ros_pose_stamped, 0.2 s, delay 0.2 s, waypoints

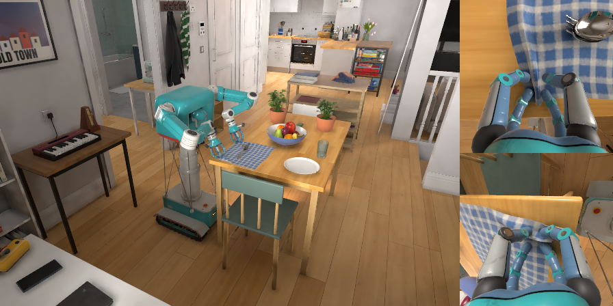R 362 -113 16, 43 0 -91, -65 70 -30, 23, tips 0 -18 123, 17 0 122, 0 18 121, -20 0 123. L 358 158 16, 43 0 -90, 66 -69 31, 25, tips 0 21 123, 22 0 123, 0 -18 122, -19 0 121. Base. Camera 1305 -1603 931, -45 77 -45, 87 50 -1
right_pose: {position: {x: 0.3616, y: -0.1129, z: 0.0158}, orientation: {x: -0.381, y: 0.899, z: -0.084, w: 0.201}}
right_gripper: {position: 0.0227}
right_thumb: {thumb_x: 0.0000, thumb_y: -0.0181, thumb_z: 0.1232}
right_index: {index_x: 0.0167, index_y: 0.0000, index_z: 0.1219}
right_middle: {middle_x: 0.0000, middle_y: 0.0181, middle_z: 0.1215}
right_ring: {ring_x: -0.0201, ring_y: 0.0000, ring_z: 0.1231}
left_pose: {position: {x: 0.3582, y: 0.1580, z: 0.0159}, orientation: {x: 0.896, y: 0.387, z: 0.201, w: 0.085}}
left_gripper: {position: 0.0254}
left_thumb: {thumb_x: 0.0000, thumb_y: 0.0212, thumb_z: 0.1228}
left_index: {index_x: 0.0223, index_y: 0.0000, index_z: 0.1229}
left_middle: {middle_x: 0.0000, middle_y: -0.0175, middle_z: 0.1216}
left_ring: {ring_x: -0.0194, ring_y: 0.0000, ring_z: 0.1214}
base: {forward: 0.0000, left: 0.0000, turn_left: 0.000}

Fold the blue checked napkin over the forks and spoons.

right_pose: {position: {x: 0.3581, y: -0.1097, z: 0.0107}, orientation: {x: -0.381, y: 0.899, z: -0.085, w: 0.200}}
right_gripper: {position: 0.0127}
right_thumb: {thumb_x: 0.0000, thumb_y: -0.0101, thumb_z: 0.1232}
right_index: {index_x: 0.0123, index_y: 0.0000, index_z: 0.1237}
right_middle: {middle_x: 0.0000, middle_y: 0.0147, middle_z: 0.1234}
right_ring: {ring_x: -0.0124, ring_y: 0.0000, ring_z: 0.1232}
left_pose: {position: {x: 0.3550, y: 0.1546, z: 0.0110}, orientation: {x: 0.896, y: 0.388, z: 0.199, w: 0.079}}
left_gripper: {position: 0.0159}
left_thumb: {thumb_x: 0.0000, thumb_y: 0.0148, thumb_z: 0.1228}
left_index: {index_x: 0.0151, index_y: 0.0000, index_z: 0.1230}
left_middle: {middle_x: 0.0000, middle_y: -0.0133, middle_z: 0.1236}
left_ring: {ring_x: -0.0165, ring_y: 0.0000, ring_z: 0.1233}
base: {forward: 0.0000, left: 0.0001, turn_left: -0.001}
